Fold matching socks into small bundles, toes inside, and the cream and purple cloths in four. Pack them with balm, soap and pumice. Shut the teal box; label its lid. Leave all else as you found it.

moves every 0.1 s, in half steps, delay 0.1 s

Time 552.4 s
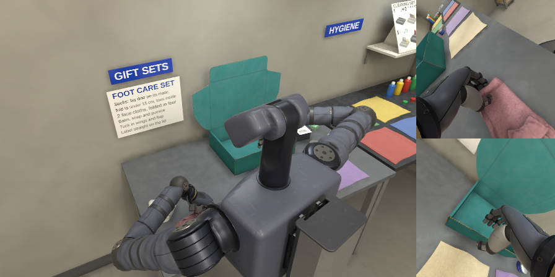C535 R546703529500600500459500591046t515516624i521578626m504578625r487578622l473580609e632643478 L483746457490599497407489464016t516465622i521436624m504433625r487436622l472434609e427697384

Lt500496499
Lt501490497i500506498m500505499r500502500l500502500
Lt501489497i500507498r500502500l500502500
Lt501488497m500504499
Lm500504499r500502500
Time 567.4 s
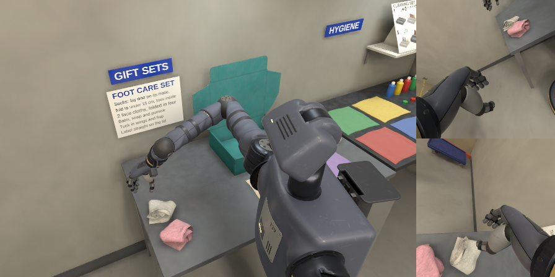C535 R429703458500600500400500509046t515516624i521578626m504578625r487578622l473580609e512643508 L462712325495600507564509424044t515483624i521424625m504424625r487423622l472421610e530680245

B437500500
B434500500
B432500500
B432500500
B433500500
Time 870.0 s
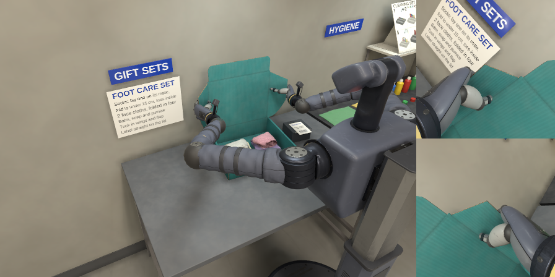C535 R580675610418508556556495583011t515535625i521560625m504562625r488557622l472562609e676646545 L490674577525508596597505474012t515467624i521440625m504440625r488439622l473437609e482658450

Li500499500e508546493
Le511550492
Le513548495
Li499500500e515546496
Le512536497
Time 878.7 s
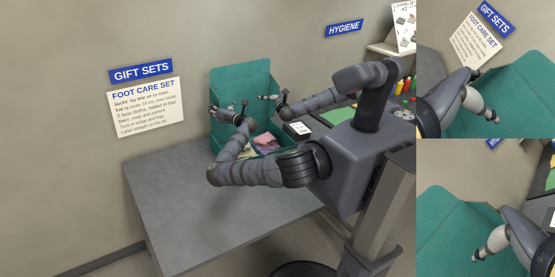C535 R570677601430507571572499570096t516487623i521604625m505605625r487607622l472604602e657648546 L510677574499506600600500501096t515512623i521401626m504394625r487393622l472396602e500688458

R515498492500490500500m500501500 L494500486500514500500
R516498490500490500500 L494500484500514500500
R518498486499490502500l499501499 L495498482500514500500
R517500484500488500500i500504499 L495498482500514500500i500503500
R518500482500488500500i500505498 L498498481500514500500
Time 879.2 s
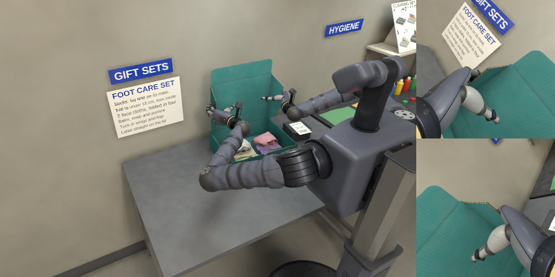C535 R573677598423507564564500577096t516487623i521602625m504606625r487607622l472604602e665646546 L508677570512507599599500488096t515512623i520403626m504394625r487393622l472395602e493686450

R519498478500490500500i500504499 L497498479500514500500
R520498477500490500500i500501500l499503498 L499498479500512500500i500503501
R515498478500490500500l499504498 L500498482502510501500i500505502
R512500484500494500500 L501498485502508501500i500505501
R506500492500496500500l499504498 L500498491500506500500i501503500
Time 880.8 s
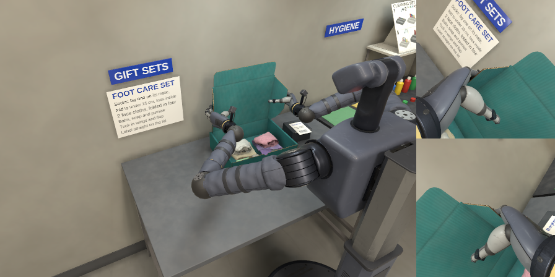C535 R579677591416507554554500584096t515487623i521605624m504606625r487607622l472605602e676645545 L508677564526507596596499474096t515512623i521401626m504394625r487393622l472395602e487683440

L501500498i499503501
hold
Ri501504499
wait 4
Ri499500500
Ri499499500 Li500502500
Rl500499501
hold
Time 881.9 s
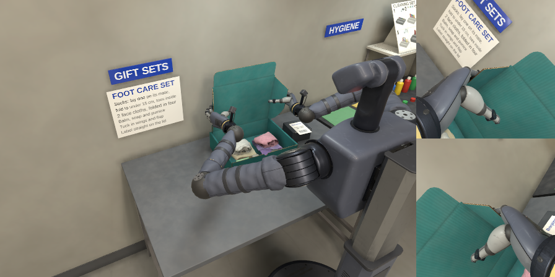C535 R579677591416507554554500584096t515487623i521607624m504606625r487607622l472605602e676645545 L508677564526507596596500474096t515512623i521401626m504394625r487393622l472395602e487683440

Ri500499500 Li500503501
Ri500499501 Li500504501
Rl500501500
Li500503501
hold
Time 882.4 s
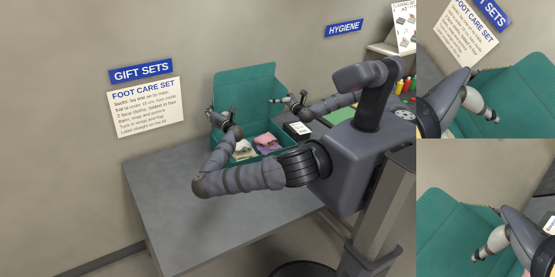C535 R579677591416507554554500584096t515487623i521606624m504606625r487607622l472604602e676645545 L508677564526507596596499474096t515512623i521402626m504394625r487393622l472395602e487683440

hold
hold
hold
Li499502500
Li499501500
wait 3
Ri501499500
Li500501500
hold
Ri500501500
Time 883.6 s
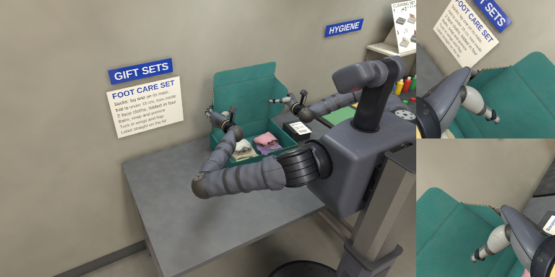C535 R579677591416507554554500584096t515487623i522605624m504606625r487607622l472604602e676645545 L508677564526507596596500474096t515512623i520401626m504394625r487393622l472395602e487683440

Rl500499501
Rl500500501 Li500502501
Li500503501
hold
hold
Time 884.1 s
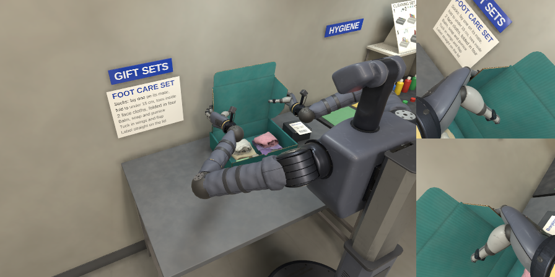C535 R579677591416507554554500584096t515487623i522606624m504606625r487607622l472604603e676645545 L508677564526507596596500474096t515512623i521401626m504394625r487393622l472395602e487683440

Rl500501499 Li500502500e496490505
Le488474507
Rl499502499 Le485462508
Le484456510
Rl499504498 Li500503501e486456511
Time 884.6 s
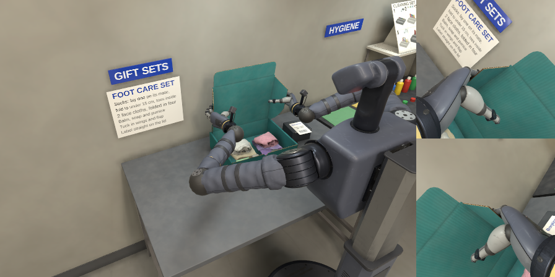C535 R579677591416507554554500584096t516487623i522606624m504606625r487607622l473602603e676645545 L508677564526507596596500474096t515512623i521401626m504394625r487393622l472395602e485678441

Li500503501e488456512
Le488456510
Ri499500500 L495498493
L489498486499502502500
L486498480502504501500
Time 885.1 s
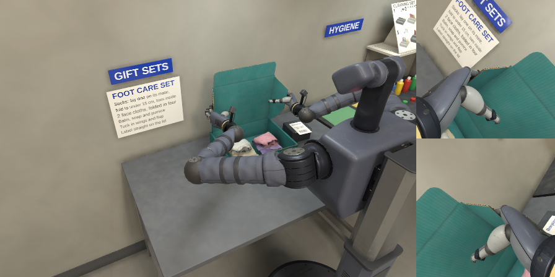C535 R579677591416507554554500584096t516487623i521606624m504606625r487607622l472606602e676645545 L508677563526507596596500474096t515512623i521402626m504394625r487393622l472395602e482668442

L482494473502504501500
Rl500499500 L485492466502506501500i500495499
L490492462503508499500i500492498
L493490450501510498500i500492498
L498484441500512500500
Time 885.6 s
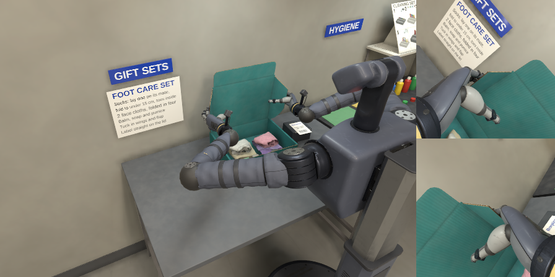C535 R579677591416507554554500584096t516487623i521606624m504606625r487607622l472603603e676645545 L504675555531505595595500469096t515512623i521399626m504394625r487393622l472395602e478666432

L502482436502514501500
Rl499503498 L507480441504516500500
Rl499504498 L508478461505516507500
L510478480508518515500
Rl499504497 L511480492510520520500
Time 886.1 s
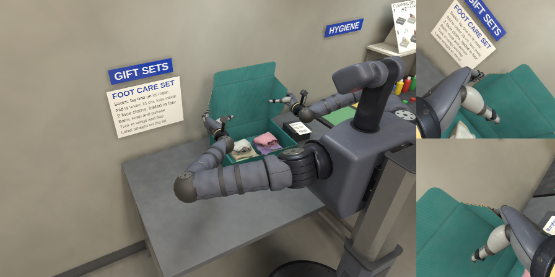C535 R579677591416507554554499584096t516487623i521606624m504606625r487607622l472603603e676645545 L506670540543504590590503457096t515512623i521394624m504394625r487393622l472395602e476661415

Rl500501499 L511480496511520523500
Ri501500500l500499500 L512478497510520525500
L511478496507518526500
L510478498507518528500
L512478499505518527500
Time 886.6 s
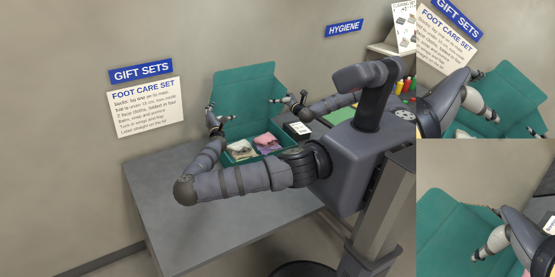C535 R579677591416507554554500584096t516487623i521605624m504606625r487607622l473602603e676645545 L509665538558508581577527442096t515512623i521394624m504394625r487393622l472395602e476660411

Ri500501500l499503498 L512478499502518528500e498488499
L513474502504516529500
Rl499504498 L512476503503514530500
L512478503501514530500
Rl499505497 L512476503498512530500
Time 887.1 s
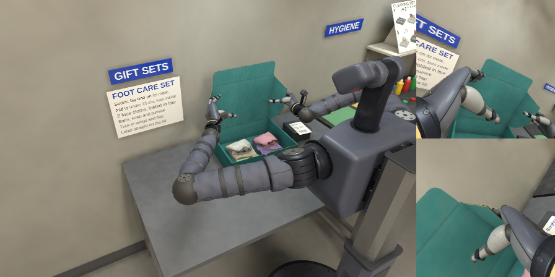C535 R579677591416507554554500584096t516487623i522606624m504606625r487607622l472603603e676645545 L513659538566523571556548432096t515512623i521394624m504394625r487393622l472395602e475658411

Rl500501499 L511476505498510532500
Ri499500500l500499501 L513474506498508532500
L513474504498508532500
Ri499499500 L513472506498506532500
L513474509498502532500
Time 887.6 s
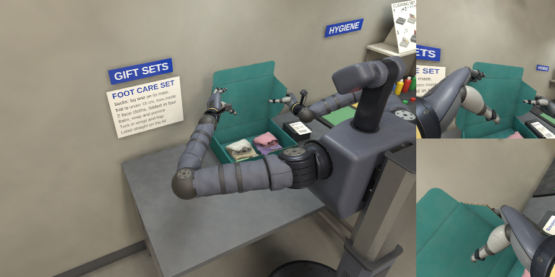C535 R579677591416507554554500584096t516487623i521607624m504606625r487607622l472605602e676645545 L516653539562545564532560427096t515512623i521394624m504394625r487393622l472395602e475655414

L513476511498500532500
L514476511496498531500
L514474511498494532500
Ri501500500 L514472513499492533500
L513472515499488533500
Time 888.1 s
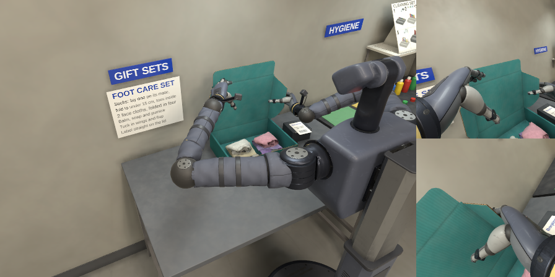C535 R579677591416507554554500584096t516487623i521606624m504606625r487607622l472605602e676645545 L520647542545564563513565425096t515512623i521394624m504394625r487393622l472395602e474649420

L515474519498486530500
L514474520502484528500
Ri500498500 L514474520505482527500
Ri500497501 L514472522506478525500
Ri500496501 L515474525507476521500
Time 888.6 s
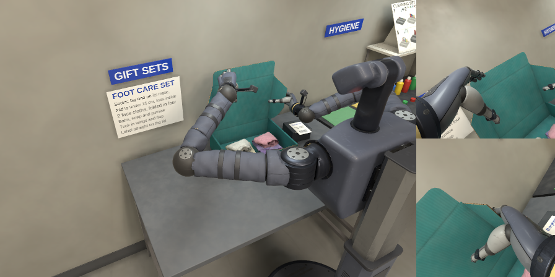C535 R579677591416507554554500584096t516487623i521606624m504606625r487607622l472605602e676645545 L522641547519572567505567426096t515512623i521394624m504394625r487393622l472395602e476646432

Ri499494502 L514476527509474518500e515490556
L513474529513472515500
Ri499494502 L512474530514472511500
L510476529513472509500
Ri500494501 L507480530515472505500
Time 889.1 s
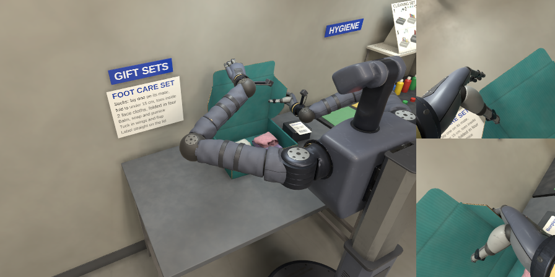C535 R579677591416507554554500584096t516487623i521601625m504606625r487607622l472605602e676645545 L525632556487565574511576436096t515512623i521394624m504394625r487393622l472395602e480645448

L507484532516474503500
L504492538510482503500
Ri500495501 L500498545
L496502549e516496526
L493504550e515494523
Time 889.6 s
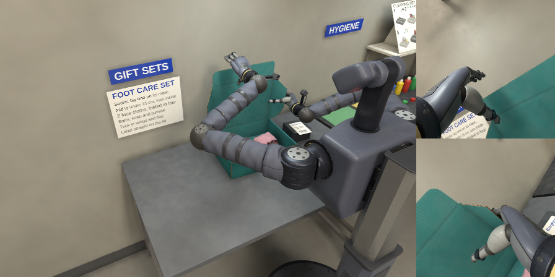C535 R579677591416507554554500584096t516487623i521598626m504606625r487607622l472605602e676645545 L525628566470557576520582446096t515512623i521394624m504394625r487393622l472395602e488646463

L492504547
Ri499496501 L492508547
Ri499495501 L492510543
Ri499494501 L492510539
L491508531
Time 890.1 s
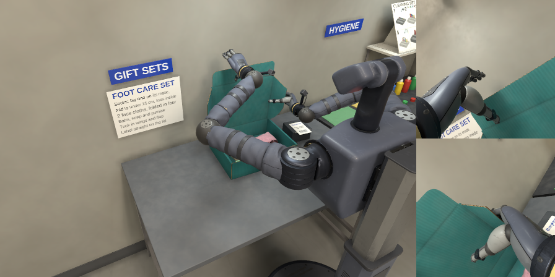C535 R579677591416507554554500584096t516487623i521597626m504606625r487607622l472605602e676645545 L524630580471557576520582446096t515512623i521394624m504394625r487393622l472395602e493646469

L493506523
Ri500496501 L496504513
hold
Ri500497501
hold
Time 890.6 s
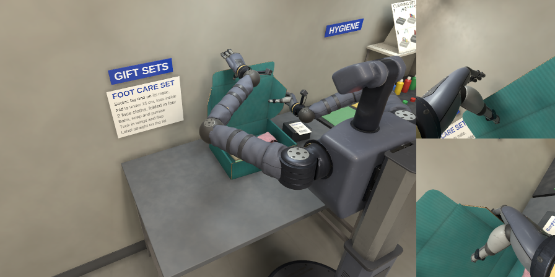C535 R579677591416507554554500584096t516487623i520596627m504606625r487607622l472605602e676645545 L522632586471557577520582446096t515512623i521394624m504394625r487393622l472395602e496647472

hold
Ri500498500
hold
Ri500499500
hold
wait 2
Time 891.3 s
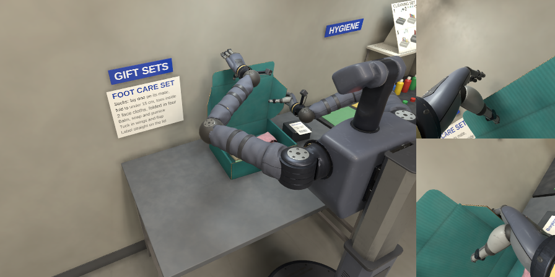C535 R579677591416507554554500584096t516487623i521598626m504606625r487607622l472605602e676645545 L522632586471557577520582446096t515512623i521394624m504394625r487393622l472395602e496647472

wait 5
Ri500498500
hold
hold
Ri500496501
Ri500495502
hold
Ri500496501
Ri500498500
